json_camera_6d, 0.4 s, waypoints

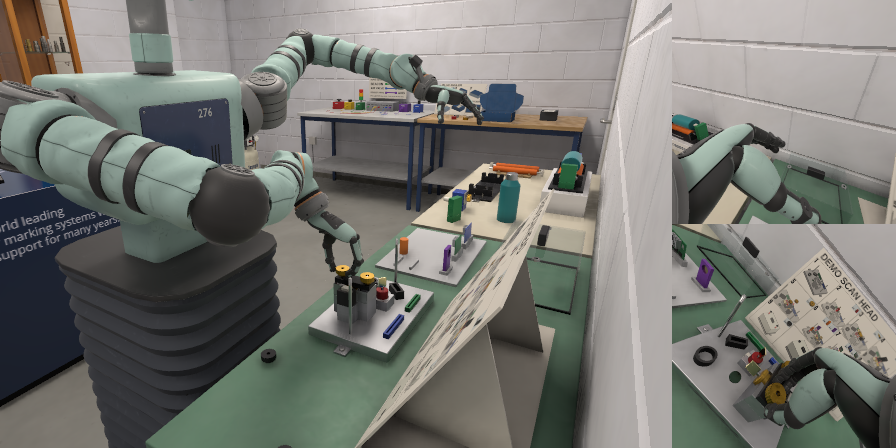R 12 83 795, 2 93 36, 88 16 -46, 23, tips 12 20 104, 20 56 106, 5 56 105. L 290 -244 987, 13 87 -48, -99 7 -13, 81, tips 13 9 104, 18 -86 105, 4 -88 105. Base. Camera 469, -2 -93 -36
{"right": {"position": [0.012, 0.083, 0.795], "rotation": [0.483, -0.324, 0.813, 0.875, 0.155, -0.458], "gripper": 0.023, "thumb": [0.012, 0.020, 0.104], "index": [0.020, 0.056, 0.106], "middle": [0.005, 0.056, 0.105]}, "left": {"position": [0.290, -0.244, 0.987], "rotation": [0.080, -0.493, -0.867, -0.988, 0.073, -0.133], "gripper": 0.081, "thumb": [0.013, 0.009, 0.104], "index": [0.018, -0.086, 0.105], "middle": [0.004, -0.088, 0.105]}, "base": [0.000, 0.000, 0.000]}

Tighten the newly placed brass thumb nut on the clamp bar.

{"right": {"position": [0.012, 0.083, 0.795], "rotation": [0.483, -0.324, 0.813, 0.875, 0.155, -0.459], "gripper": 0.036, "thumb": [0.012, 0.015, 0.104], "index": [0.020, 0.063, 0.105], "middle": [0.005, 0.063, 0.105]}, "left": {"position": [0.290, -0.244, 0.987], "rotation": [0.079, -0.492, -0.867, -0.988, 0.074, -0.132], "gripper": 0.081, "thumb": [0.013, 0.009, 0.103], "index": [0.018, -0.088, 0.105], "middle": [0.004, -0.087, 0.105]}, "base": [0.000, 0.000, 0.000]}
